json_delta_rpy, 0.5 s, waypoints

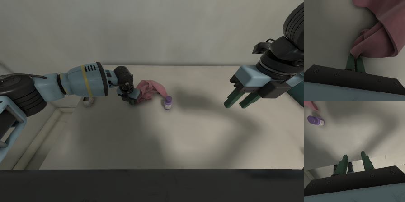R 381 -265 245, 0 0 -100, -1 -100 0, 40. L 566 121 13, 9 0 -100, -35 -94 -3, 4. Base. Head 0 52. Camera 191 0 498, 62 0 -78, 0 -100 0

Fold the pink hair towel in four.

{"right": {"position": {"x": 0.3, "y": 0.2, "z": 0.0}}, "left": {"position": {"x": 10.3, "y": 5.1, "z": 61.3}, "rotation": {"roll": 0.2, "pitch": -1.8, "yaw": 1.8}, "grip": 0.02}, "base": {"forward": 0.1, "left": 0.2, "turn_left": 0.0}}
